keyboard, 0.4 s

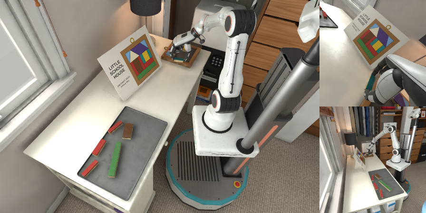R 154 896 1113, -1 100 -2, -99 -1 13, 34, tips 23 29 177, 22 105 178, 9 64 89, -15 61 80, -31 60 72. Base. Camera 1760, 2 79 61, 100 -3 0

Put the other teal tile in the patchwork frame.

> d37 f1 w84 e10 x15
